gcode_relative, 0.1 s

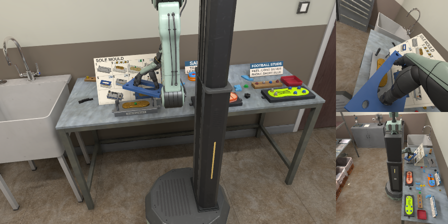R 185 -250 155, -2 4 -100, 89 -46 -4, 115, tips 22 4 151, 30 139 143, 5 156 143, -16 141 141. Base. Camera 180 1000 825, -7 -82 -57, -99 11 -4

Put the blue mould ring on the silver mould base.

G91 G1 X7.9 Y-1.2 Z-2.2 A0.2 B0.4 C4.1 S115.2
